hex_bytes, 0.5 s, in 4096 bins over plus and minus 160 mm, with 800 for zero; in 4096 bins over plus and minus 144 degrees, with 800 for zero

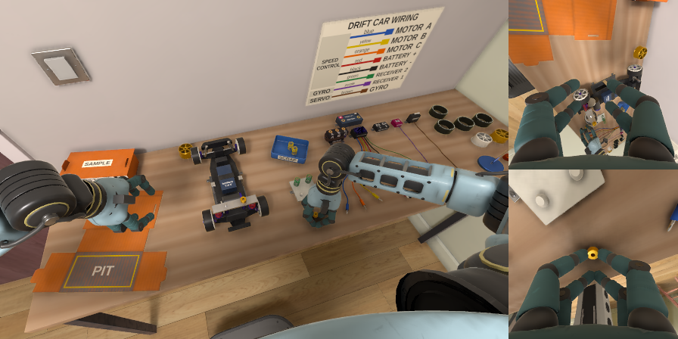R 180 635 302, -4 98 -17, 97 0 -23, 10, tips 18 -13 130, 19 13 130, -19 7 131, -19 -4 131. L -246 454 249, 14 89 43, -5 -43 90, 36, tips 19 26 131, 19 -26 131, -19 -26 132, -19 26 131. Base. Head -17 53. Camera 656, 0 80 60, 100 0 0

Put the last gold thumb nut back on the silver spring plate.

76D8174AC7E7801772FFF800800800800800800800800800800800800800800800800800800AC9800800800800800800800800800800800800800800800800800
